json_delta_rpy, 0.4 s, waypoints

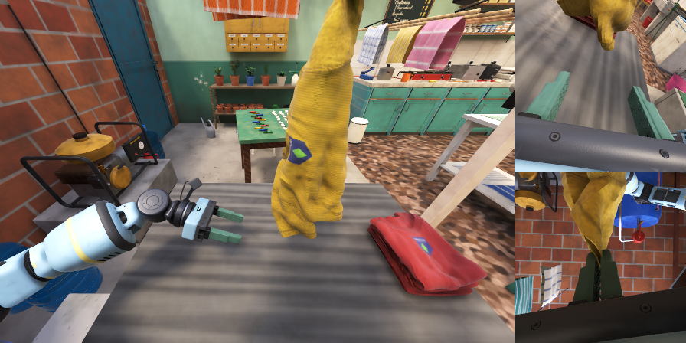R 527 -127 594, 0 86 -51, -97 -13 -23, 4. L 484 53 146, -8 -95 -31, -96 0 26, 70. Base. Head 0 36. Camera 208 0 529, 81 0 -59, 0 -100 0

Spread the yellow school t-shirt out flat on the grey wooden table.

{"right": {"position": {"x": -0.1, "y": 0.0, "z": -0.1}, "grip": 0.06}, "left": {"position": {"x": -10.6, "y": -56.0, "z": 2.7}, "rotation": {"roll": -9.9, "pitch": 7.7, "yaw": 2.7}}, "base": {"forward": 0.0, "left": -0.2, "turn_left": 0.0}}
